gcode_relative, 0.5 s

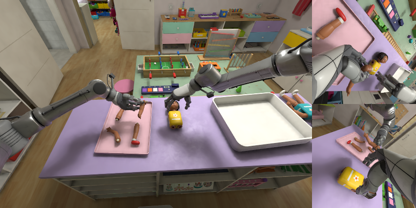R 613 -145 857, 0 5 -100, 1 100 5, 85, tips 10 0 134, 26 101 135, 7 101 135, -11 43 71. L 632 45 882, -19 -98 -10, -28 -4 96, 18, tips 16 -35 133, 25 -70 135, 6 -69 134, -11 -46 60. Base. Head -3 46. Camera 137 -4 1390, 69 -4 -72, -5 -100 0

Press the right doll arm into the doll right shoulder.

T1 G91 G1 X-1.5 Y-1.6 Z-3.7 A-1.2 B-0.2 C0.1 S84.8
T2 G91 G1 X-0.8 Y0.3 Z-0.2 A0.2 B0.3 C-0.4 S3.6
T2 M100 (thumb) 0.0 0.0 0.1
